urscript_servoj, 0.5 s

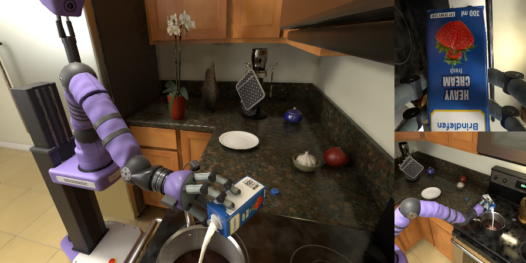R joints 40 39 9 95 -31 -42 24, 744 -342 177, 98 -21 -7, 4 -13 99, 49, tips 18 -34 146, 18 32 147, -18 33 146, -18 -32 146. Torso joints 500. Camera 776 -655 499, -26 87 -43, 96 27 -3
servoj([0.6938, 0.6813, 0.1566, 1.6540, -0.5463, -0.7274, 0.4166])
rq_move(155)
set_thumb([0.018, -0.034, 0.146])
set_index([0.018, 0.032, 0.147])
set_middle([-0.018, 0.033, 0.146])
set_ring([-0.018, -0.032, 0.146])
set_torso([0.500])

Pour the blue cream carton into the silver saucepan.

servoj([0.7300, 0.6944, 0.2031, 1.6552, -0.5375, -0.7533, 0.5204])
rq_move(184)
set_thumb([0.018, -0.018, 0.142])
set_index([0.018, 0.010, 0.141])
set_middle([-0.018, 0.011, 0.141])
set_ring([-0.018, -0.010, 0.140])
